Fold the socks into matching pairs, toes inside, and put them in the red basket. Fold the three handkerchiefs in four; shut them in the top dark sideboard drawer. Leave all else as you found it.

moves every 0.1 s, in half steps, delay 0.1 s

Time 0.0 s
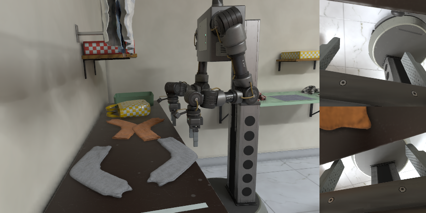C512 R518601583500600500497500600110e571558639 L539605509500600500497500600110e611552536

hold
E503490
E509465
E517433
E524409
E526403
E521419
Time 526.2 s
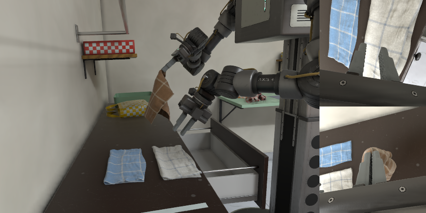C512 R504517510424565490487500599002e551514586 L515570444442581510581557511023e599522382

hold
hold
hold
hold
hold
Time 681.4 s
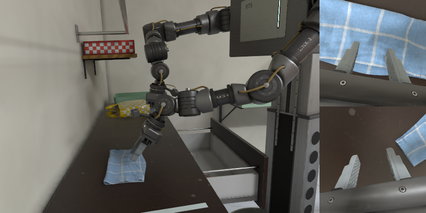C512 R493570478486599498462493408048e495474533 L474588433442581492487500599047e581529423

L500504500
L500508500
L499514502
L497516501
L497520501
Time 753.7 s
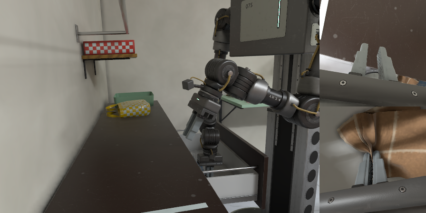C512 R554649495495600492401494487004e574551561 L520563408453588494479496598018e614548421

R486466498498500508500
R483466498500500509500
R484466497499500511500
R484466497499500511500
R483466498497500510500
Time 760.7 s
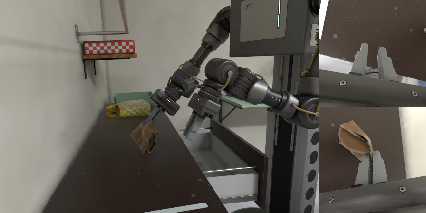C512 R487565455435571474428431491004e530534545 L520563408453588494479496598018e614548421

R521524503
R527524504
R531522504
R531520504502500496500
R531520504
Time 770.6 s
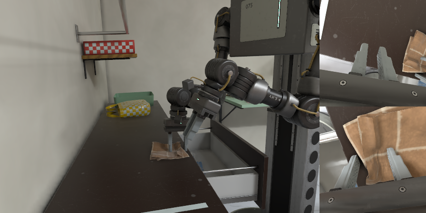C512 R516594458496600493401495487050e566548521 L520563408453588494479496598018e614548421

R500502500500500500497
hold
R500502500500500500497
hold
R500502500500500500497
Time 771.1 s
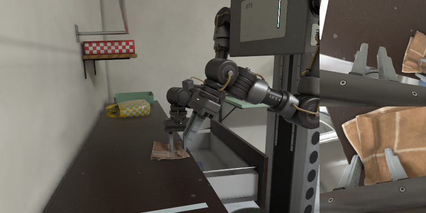C512 R516594458497600493401496487043e566548520 L520563409453588494479496598018e614548421

hold
R500502500500500500497
hold
R500502500500500500497
hold
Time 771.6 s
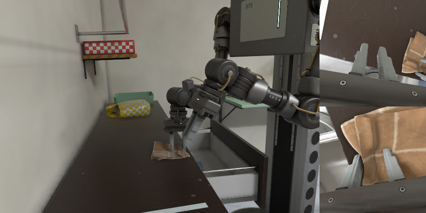C512 R516595458496600493401495487034e566548520 L520563409453588494479496598018e614548421

R502502501500500500497
hold
R502502501500500500497
hold
R500502500498500499497
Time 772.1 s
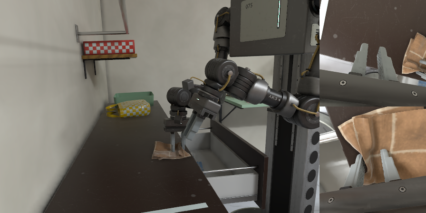C512 R516594458496600493401495487028e566548521 L520563408453588494479496598018e614548421

hold
R500502500500500500497
hold
R502502501501500498497
hold
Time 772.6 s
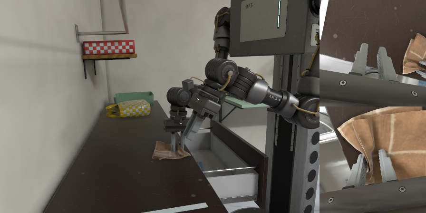C512 R516594458496600492401495487020e566548521 L520563409453588494479496598018e614548421

R502502501500500500497
R500502500500500500500
R500502500500500500497
hold
R502502501500500500497
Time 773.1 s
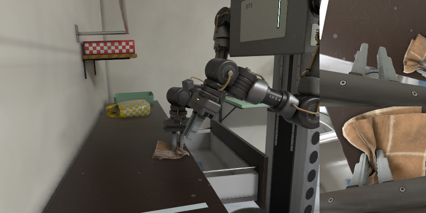C512 R516594458496600492401495487015e566548521 L520563409453588494479496598018e614548421

hold
R500502500501500498497
hold
R500502500500500500497
hold
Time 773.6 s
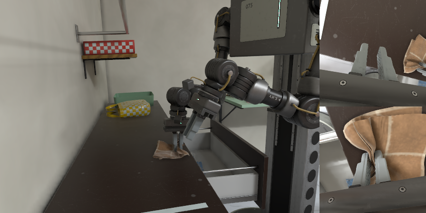C512 R516594458496600493401496487007e566548520 L520562409453588494479496598018e614548421

hold
hold
hold
R500504500500500500497
hold
hold
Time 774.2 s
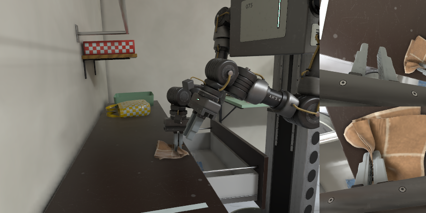C512 R516594458496600492401495487005e566548521 L520562409453588494479496598018e614548421

hold
R497496501499500502500
R493486501500500504504
R487474498499500511500
R483466498498500514500
R483458498497500516500
R483456498498500514500
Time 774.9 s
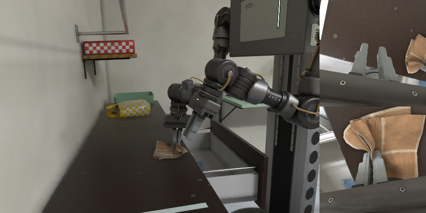C512 R514590458489599492402488487004e563548523 L520563408453588494479496598018e614548421

R484456497498500514500
R481458498498498517500
R483458498501492516500
R485458499504484515500
R484456501505480513500e460486514
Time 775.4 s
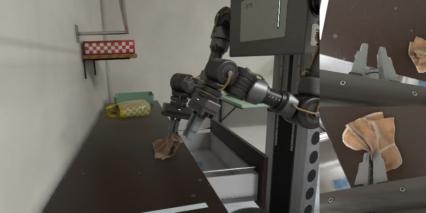C512 R509578457475596490405474484004e553545530 L520563408453588494479496598018e614548421

R484456501506478514500
R485456504506478514500
R485458504506478516500
R487458505504478515500
R487458505505480513500
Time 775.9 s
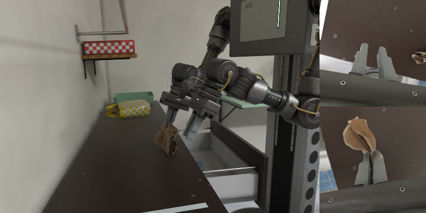C512 R506568458466593489413464467004e545543533 L520563408453588494479496598018e614548421

R489464504506484512500
R492474503505488509500
R495486502502492505500
hold
hold
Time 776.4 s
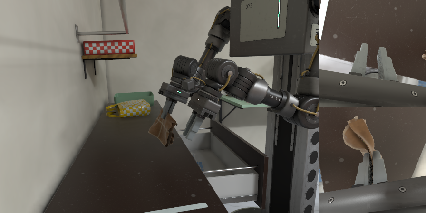C512 R503561459459590488421458455004e540540535 L520563408453588494479496598018e614548421

hold
hold
hold
hold
R505498504504494502500
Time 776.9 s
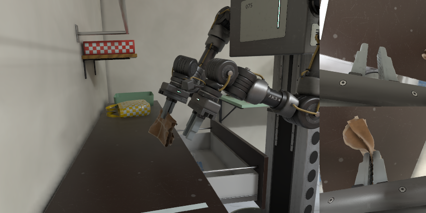C512 R503561459459590487421458455004e541540535 L520563408453588494479496598018e614548421

R507496508507488503500
R510494516511478505500
R513494519513472506500
R516494523514468507500
R516494521516468508500
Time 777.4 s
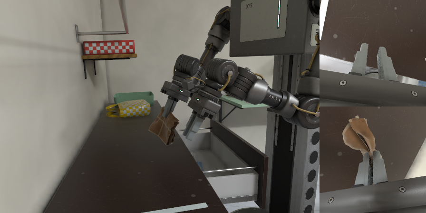C512 R505560462458590488431459440004e541541539 L520563408453588494479496598018e614548421

R516496521516468508500
R516496521516468508500
R516498521516468508500
R516498521516468508500e495496524
R517498519516468508500
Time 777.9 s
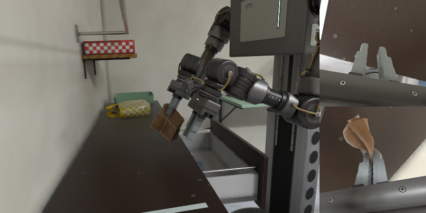C512 R509559467455588488451464420004e541541544 L520563408453588494479496598018e614548421

R517496519516468508500
R519498520516468508500
R520498518516468508500
R520500518517468506500
R520500518517468506500
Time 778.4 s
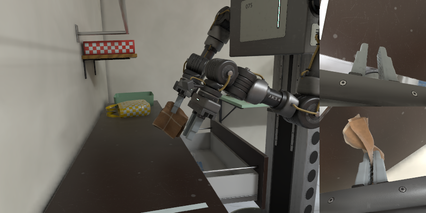C512 R514558472452587487480475405004e540540551 L520563409453588494479496598018e614548421

R520500518517468506500
R521500521517468506500
R525502523518470504500
R527502522519470502500
R527504522521470503500
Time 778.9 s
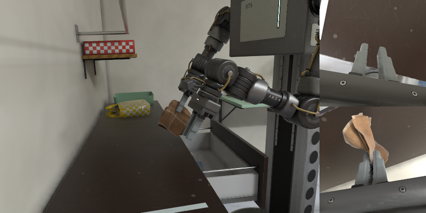C512 R519558477452587487505488401004e541541555 L520563409453588494479496598018e614548421

R529504523521470503500
R529506523521470503500
R530506521521470503500
R530508521520470505500
R530508521520470505500
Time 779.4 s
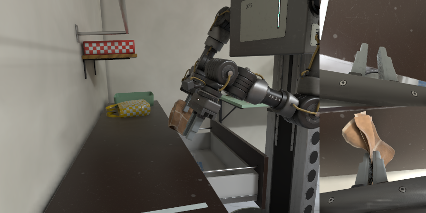C512 R527560483452587490533507406004e543541560 L520563409453588494479496598018e614548421

R528510520519470502500e497496516
R526508519519470502500e498496514
R523510518521470503500
R521512517521470503500
R518512513521470503500
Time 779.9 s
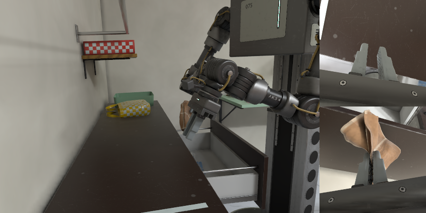C512 R533562487451587492556524420004e543540563 L520563409453588494479496598018e614548421

R514512511521470503500
R510512507520470505500
R506514505520468505500
R505520504517470506500
R505526504519470507500
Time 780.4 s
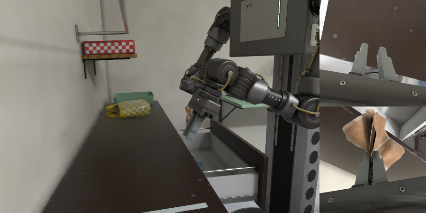C512 R536565490450586494573538443004e542539565 L520563408453588494479496598018e614548421

R503534504519470507500
R503538504519470507500
R503544504519470507500
R504546502519468507500
R502550501519470507500
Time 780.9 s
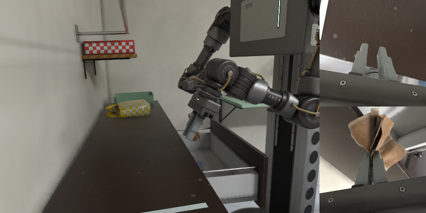C512 R537575491446584494581551471004e540538566 L520563409453588494479496598018e614548421

R501552503519470507500
R500556500519470507500
R502556501518470504500
R500556500516472503500
R500556500513478504500
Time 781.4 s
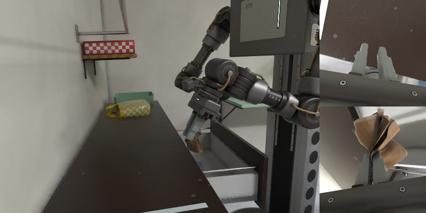C512 R537588491443582493582558501004e535535562 L520563408453588494479496598018e614548421

R498560499510488503500
R496562498
R494556499501498498500
R496542500
R497524501
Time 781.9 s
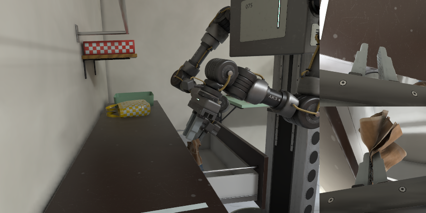C512 R536602491442581493580559511004e529532553 L520563408453588494479496598018e614548421

R500508500500500500500
hold
hold
hold
hold
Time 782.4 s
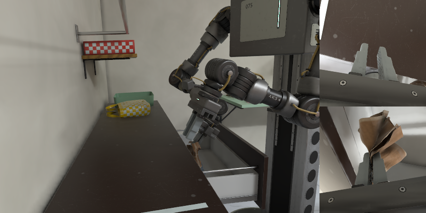C512 R535604491442581493580559511004e528532553 L520563409453588494479496598018e614548421

hold
R496506500499500502500
R490512497
R482520496499500506500
R478526496501500507500
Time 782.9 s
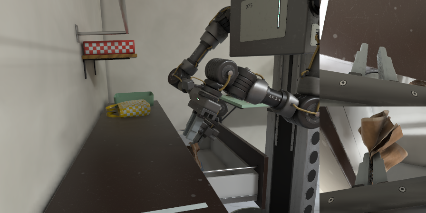C512 R534607490440580492579560510004e526530549 L520563409453588494479496598018e614548421

R478528496500500509500
R480528495498500508500
R484530497498500508500
R486530498498500508500
R491532500501500507500
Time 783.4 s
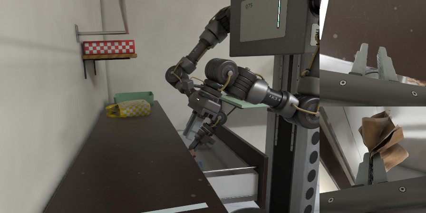C512 R529614489434575492574566510004e523527538 L520563408453588494479496598018e614548421

R492530498499500506500
R496532498499500506500
R498532499
R504534500
R505532503501500498500
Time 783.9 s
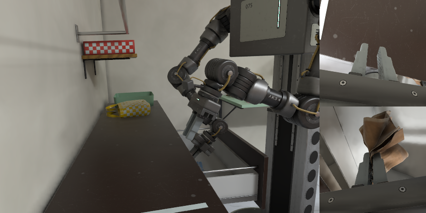C512 R528622489431572491571570509004e525528529 L520563408453588494479496598018e614548421

R513530502502500496500
R521526503501500494500
R530524503501500494500
R533522505501500494500
R533524505502500492500
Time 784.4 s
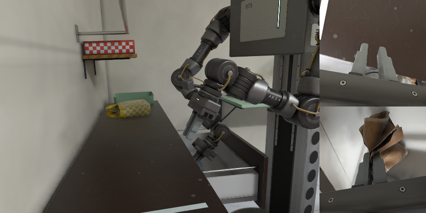C512 R532628490434574492574567510004e528530527 L520563408453588494479496598018e614548421

R531524504501500489500e512510508
R528524502502500487500
R529524505502500487500
R529524505502498487500
R530524503502498487500
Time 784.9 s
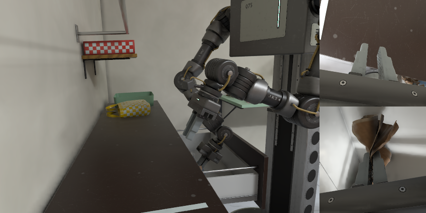C512 R540635491442581493580559510004e533534528 L520563409453588494479496598018e614548421

R530526503502500487500
R530526503502500487500
R522520504501500489500
R516514503502500492500
R508508502
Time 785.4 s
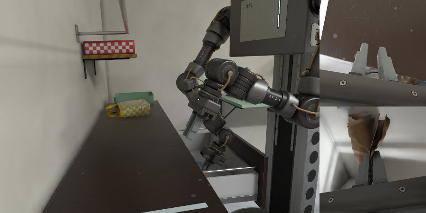C512 R546640491449586493585551511004e535535528 L520563409453588494479496598018e614548421

R504504500501500498500
hold
hold
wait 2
R510506503502500492500
R521512503502500483500
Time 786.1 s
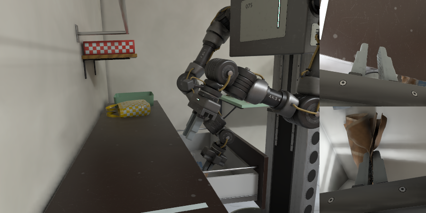C512 R547641492452587494587549511004e536536528 L520563408453588494479496598018e614548421

R527516504501500479500
R527514504502500481500
R517508502502500487500
hold
R500500500
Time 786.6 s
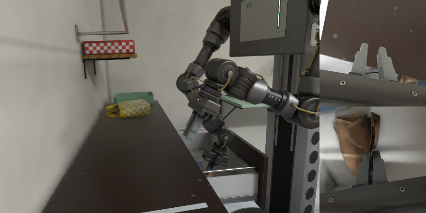C512 R552644492463593495592537512004e535536530 L520563409453588494479496598018e614548421

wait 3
R500500500500500500540
R500500500500500500540
R500500500500500500540
R500500500500500500540
R500500500500500500533
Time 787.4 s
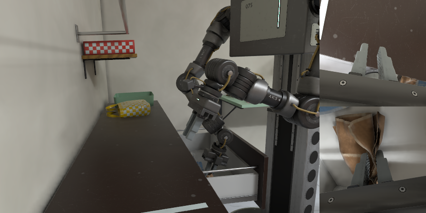C512 R552644492463593495592537512021e535536530 L520563408453588494479496598018e614548421

hold
hold
hold
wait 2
R511502501502500492500
R523504502502500486500
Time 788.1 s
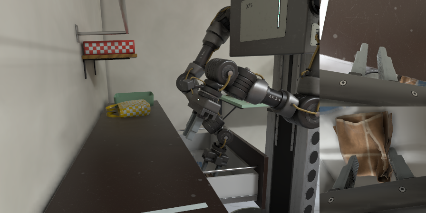C512 R552644492463593495592537512054e535536530 L520563408453588494479496598018e614548421

R529504505502500481500
R527502504502500481500
R517502502502500487500
hold
R502500501
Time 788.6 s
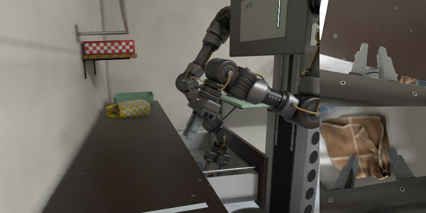C512 R558645493476597497596524512054e535536532 L520563409453588494479496598018e614548421

hold
hold
R497498501500500496522
R496496505502500492500
R494494508502500487500
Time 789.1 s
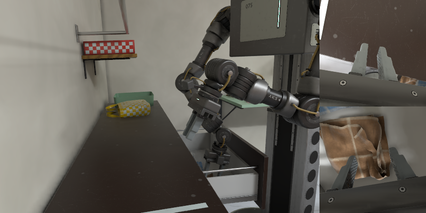C512 R558645493478597497597523513065e535536533 L520563409453588494479496598018e614548421

R495496511502500486500
R496500513502500487500
R498504514501500489500
R498508514502500492500
R497510512501500494500
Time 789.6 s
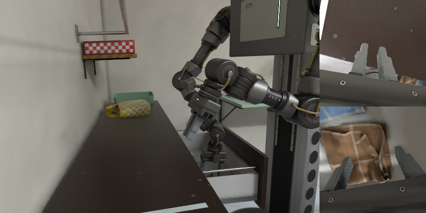C512 R557644496488599499598513513076e531534536 L520563408453588494479496598018e614548421

R499514506500500496500
R500516504500500496500
R500514500
R500510500
hold
